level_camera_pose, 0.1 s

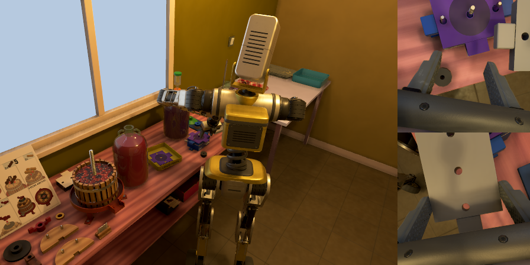R 207 869 1561, -34 90 -27, -62 0 78, 89. L 103 873 1429, -20 90 39, 89 0 45, 58. Base. Camera 999, 3 52 86, 100 -7 0
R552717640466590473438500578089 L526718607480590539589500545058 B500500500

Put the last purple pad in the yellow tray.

R552717640466590472438500578079 B500500449
